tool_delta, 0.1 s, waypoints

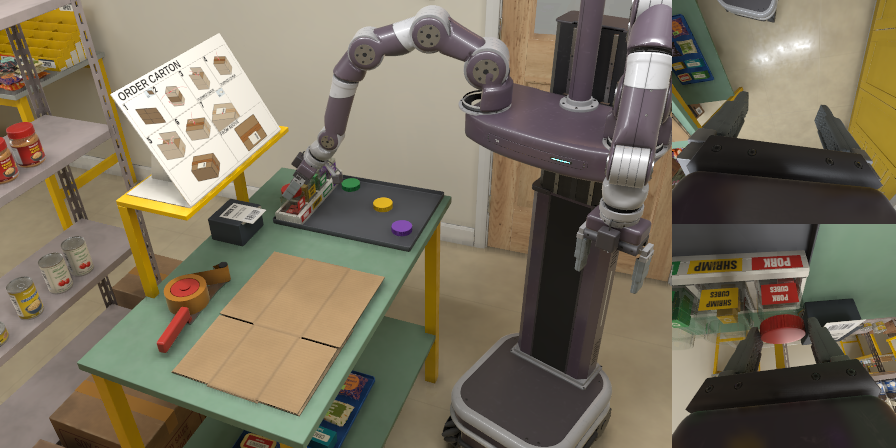R -205 971 1651, -58 80 16, -27 0 -96, 65. L 440 776 939, 0 100 0, 72 0 -70, 94. Base. Camera 1080, -4 56 83, 100 8 0

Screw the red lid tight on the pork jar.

R498500500453500441500 L500500500500500500500 B500500500
